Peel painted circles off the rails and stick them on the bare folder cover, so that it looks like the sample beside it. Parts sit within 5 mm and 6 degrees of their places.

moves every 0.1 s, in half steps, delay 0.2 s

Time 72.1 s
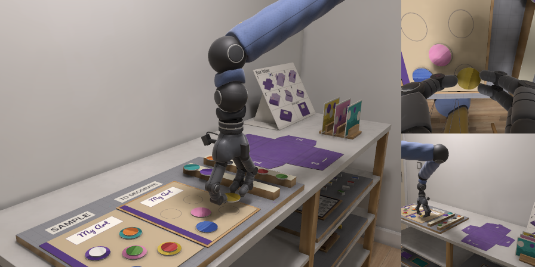C516 R519606483501600502566498575040t500468659i515531660m485531660e601465523

hold
R501498498
hold
hold
hold
hold
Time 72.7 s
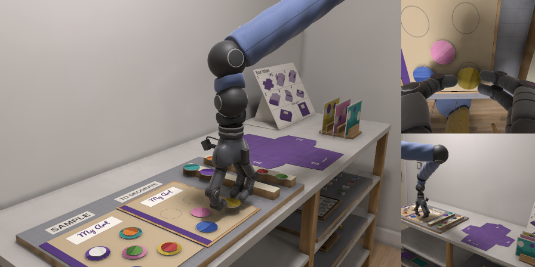C516 R519608481501600501566498575040t500468659i515531660m485531660e599465523

hold
R503496499
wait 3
R500508500
R496518503
R496520503
R497514501
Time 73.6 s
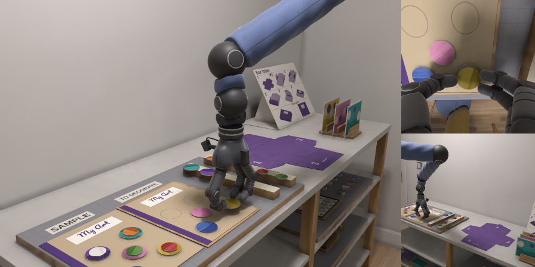C516 R519609482501600501566498575040t500468659i515531660m485531660e599466523

R500508500
R503504499
R504502497
hold
hold
